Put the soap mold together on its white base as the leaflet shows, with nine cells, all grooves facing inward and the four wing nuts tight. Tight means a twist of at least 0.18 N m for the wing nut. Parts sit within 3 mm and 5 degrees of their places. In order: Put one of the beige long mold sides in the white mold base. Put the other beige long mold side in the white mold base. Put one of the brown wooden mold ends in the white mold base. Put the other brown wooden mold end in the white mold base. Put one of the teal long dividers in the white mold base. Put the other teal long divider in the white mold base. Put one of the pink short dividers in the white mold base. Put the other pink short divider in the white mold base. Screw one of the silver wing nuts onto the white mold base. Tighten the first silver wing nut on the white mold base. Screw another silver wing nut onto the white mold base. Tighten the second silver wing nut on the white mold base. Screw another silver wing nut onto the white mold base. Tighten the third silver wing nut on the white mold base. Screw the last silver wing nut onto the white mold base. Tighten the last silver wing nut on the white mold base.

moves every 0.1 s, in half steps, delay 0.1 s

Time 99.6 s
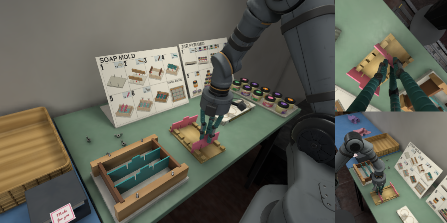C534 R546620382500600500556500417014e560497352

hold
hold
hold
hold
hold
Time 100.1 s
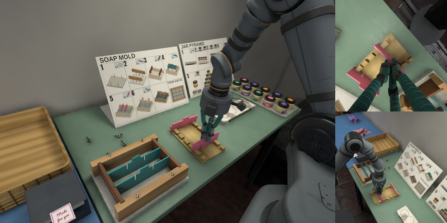C534 R546620382500600500556500417009e560497353

hold
R500486500
R500468500
R500454500
R500446500
R500442500
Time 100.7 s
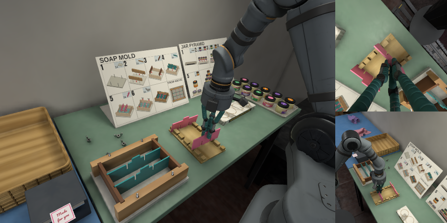C534 R546614382500600501556501417009e561494349

R497440500500502500500
R491434495500508500500
R476432486499520498500
R447454466499542498500
R420484449499564498500
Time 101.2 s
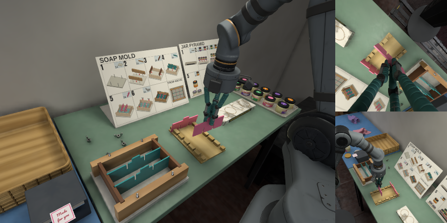C534 R544597380499600501550501413009e564487338

R408500440500574500500
R408500440498576501500
R410500439497576503500
R410500439498576501500
R407500439498576501500
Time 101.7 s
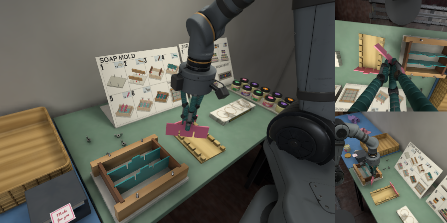C534 R519595364500600500480500402009e549484330

R408500440498576501500
R411502440500578503500
R421508446500572503500e449506487
R448518464498544501500e462510497
R479526486498516501500
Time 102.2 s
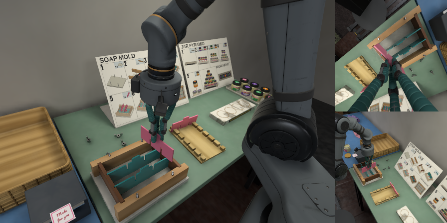C534 R497596350500600501426500433009e537485327

R497524500
R501514502
hold
R500502500
hold
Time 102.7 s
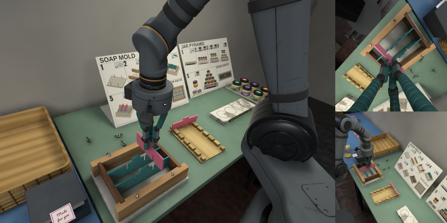C534 R494600348499600500422499438009e532486328

hold
hold
R500510500
R501520502
R501522502
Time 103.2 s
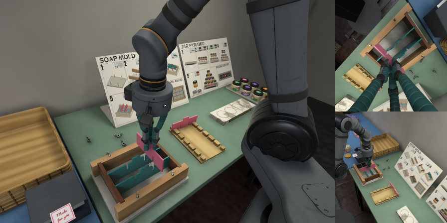C534 R494602348499600500422500438009e532487328

R500518500
R502514499
R500512500
R500516500
R500522500
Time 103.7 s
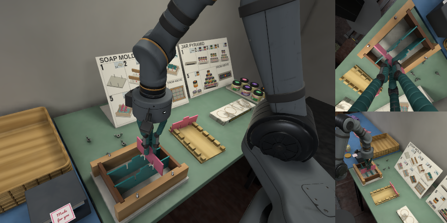C534 R494606348499600500422499438009e529488330

R500524500
R500524500
R500520500
R500514500
R500508500
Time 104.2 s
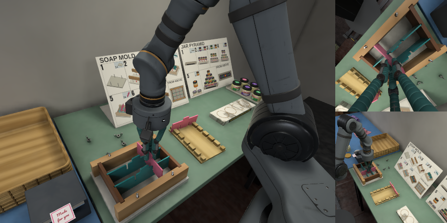C534 R495612348500600500422500438009e525491332

hold
hold
hold
R500514500
R499528498
R499528498
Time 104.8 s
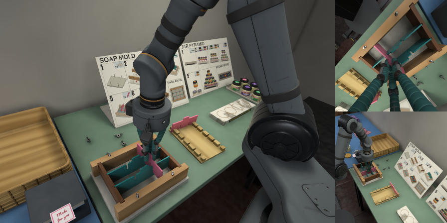C534 R494614348499600500422499438009e524492333

R500516500
hold
R501504502500500500510
R500504500500500500508
hold
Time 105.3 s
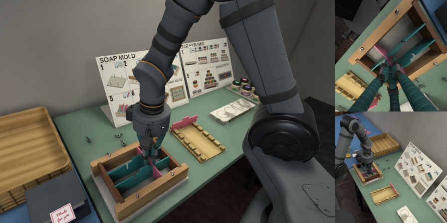C534 R494618348499600500422499438011e521494334

hold
hold
hold
R500468500
R503436503500502500508
